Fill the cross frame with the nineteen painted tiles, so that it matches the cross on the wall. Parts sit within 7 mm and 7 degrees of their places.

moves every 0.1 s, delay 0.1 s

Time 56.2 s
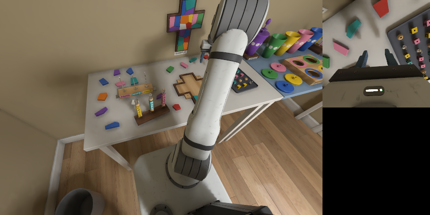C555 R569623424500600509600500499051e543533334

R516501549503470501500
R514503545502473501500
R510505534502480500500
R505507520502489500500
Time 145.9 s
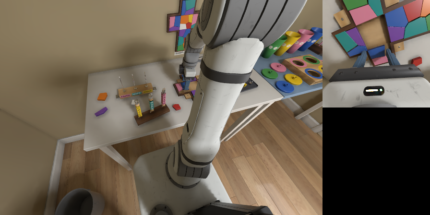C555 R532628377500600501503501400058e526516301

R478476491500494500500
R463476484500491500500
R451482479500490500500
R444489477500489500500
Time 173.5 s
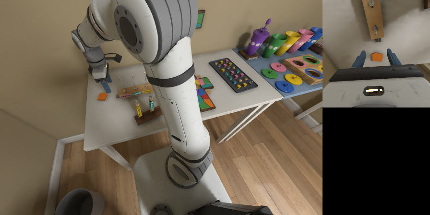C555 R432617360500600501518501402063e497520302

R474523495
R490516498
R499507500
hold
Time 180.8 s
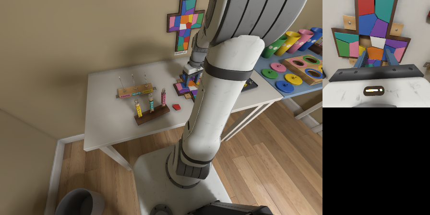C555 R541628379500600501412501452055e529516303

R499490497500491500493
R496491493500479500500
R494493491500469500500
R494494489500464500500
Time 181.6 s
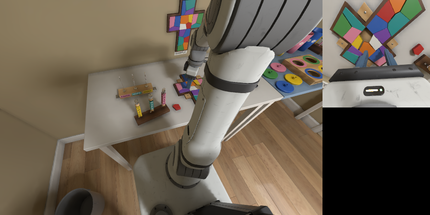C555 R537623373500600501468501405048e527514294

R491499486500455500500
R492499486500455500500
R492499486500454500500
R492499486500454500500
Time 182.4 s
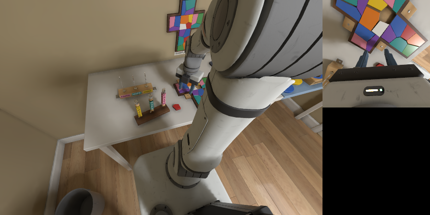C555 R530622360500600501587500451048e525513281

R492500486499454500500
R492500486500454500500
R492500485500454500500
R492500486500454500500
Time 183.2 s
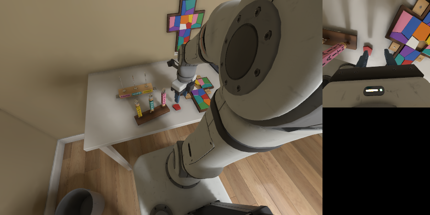C555 R523623348500600501565499576048e525513269

R493502488500462500500
R494503489500466500500
R495504492500473500500
R497505495500483500500
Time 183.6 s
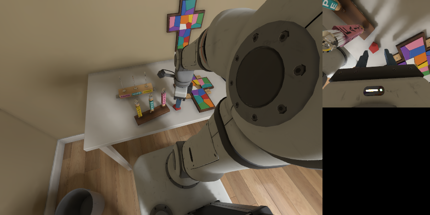C555 R520623343500600501512499599048e525513264

R499504497500492500500
R500502499
hold
hold
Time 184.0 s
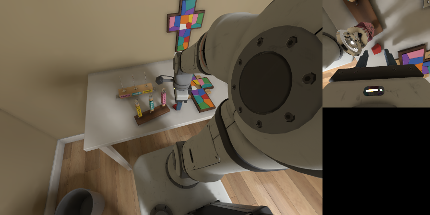C555 R519625341500600501496499600048e525513264

R500507500
R500514500
R500514500
R500509500
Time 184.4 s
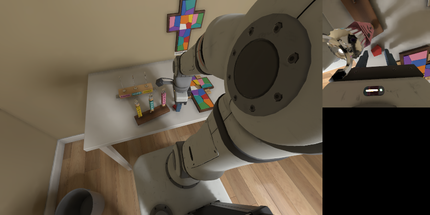C555 R519629341500600501496499600048e525513266

R500504500
hold
R500500500
R500500500500500500479
hold
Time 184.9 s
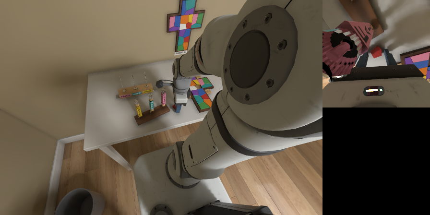C555 R519631341500600501496499600048e525513269

hold
hold
hold
hold
R500500500500500500493
R500500500500500500504
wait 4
R500495500
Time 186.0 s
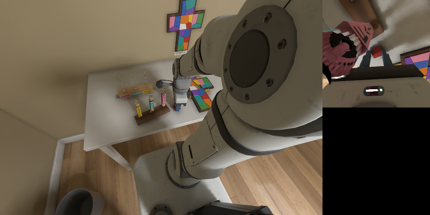C555 R519631341500600501496499600032e525513269

R502490502
R511485511500501500500
R522483523500502500500
R532487534500504500500
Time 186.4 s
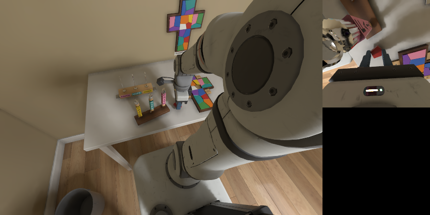C555 R521627343500600501497499600032e525513268

R538493540500504499500
R541497542500504499500
R541499541500504499500
R538502539500504499500
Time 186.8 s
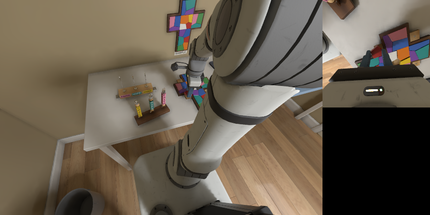C555 R536623359500600501502499600032e525513282

R533504534500503499500
R522505523
R511506512501501500500
R503504504
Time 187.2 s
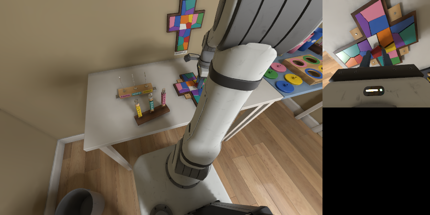C555 R550624373500600500507500600032e530515297

hold
hold
R500501500
R500503500
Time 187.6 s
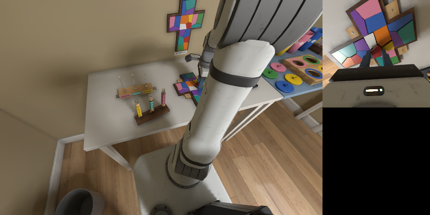C555 R551625375500600501507499600032e531515299

R500504500
R500504500
R500505500
R500505500
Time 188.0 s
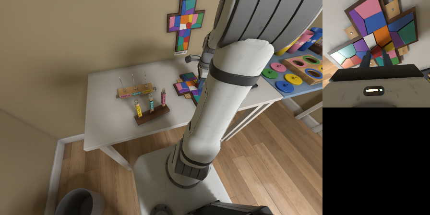C555 R551627375500600501507499600032e531515300

R500503500
hold
R500500500
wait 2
R500500500500500500510
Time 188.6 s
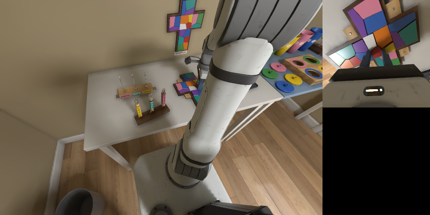C555 R551628375500600501507499600032e531516300

R500500500500500500507
hold
hold
R500497500
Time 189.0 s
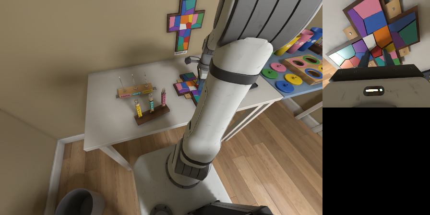C555 R551628375500600501507499600039e531516300

R500493500
R500482500500500500540
R500468499500500500540
R500458499500500500540
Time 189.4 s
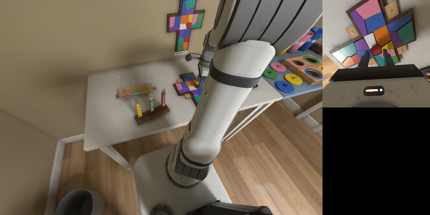C555 R551623375500600501507499600039e531515298

R500454500500500500540
R500461500500500500540
R500475500500500500540
R500488500500500500540
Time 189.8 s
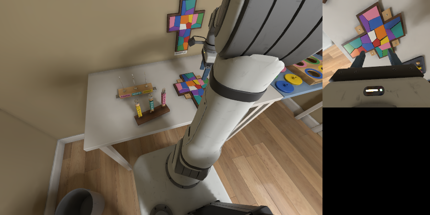C555 R551605375500600501507499600072e528513290

R500497500499500500534
hold
R500500500500500500500
hold
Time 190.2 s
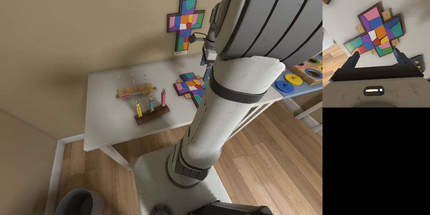C555 R551604374500600500507500600108e528513289

R500500500
hold
hold
hold
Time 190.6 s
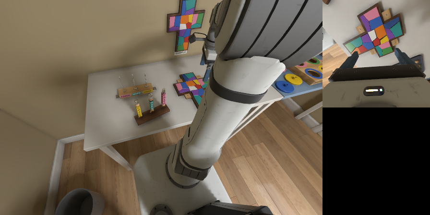C555 R551604374500600501507499600110e528513289

hold
hold
hold
hold
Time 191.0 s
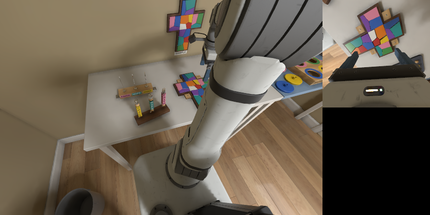C555 R551604374500600501507499600110e528513289

done
